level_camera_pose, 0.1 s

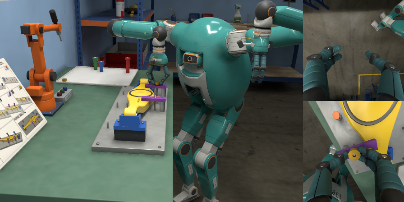R 43 431 1463, 0 100 1, -93 -1 37, 20, tips 0 -19 145, 12 19 147, -12 18 146. L 398 297 1118, -1 100 1, 15 -1 99, 59, tips 0 39 145, 12 -38 147, -12 -38 147. Base. Camera 1330, 1 34 94, 100 -3 0
R511608616500600501407499537020t500500500i500500500m500500500 L600574530499600501515499599059t500500500i500500500m500500500 B500500500

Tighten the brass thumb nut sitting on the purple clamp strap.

R511608616500600501400500506024t500497500i500502500m500503500 L600574529499600501515499599061t500501500i500499500
